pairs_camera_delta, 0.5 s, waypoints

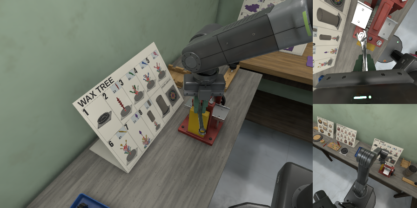R 139 15 616, 5 72 69, 100 1 -8, 13. Camera 626, -5 -72 -69

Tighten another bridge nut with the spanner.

position x=-38 y=-8 z=+11 rotation rx=+1.7 ry=+24.5 rz=+24.0 grip=-13
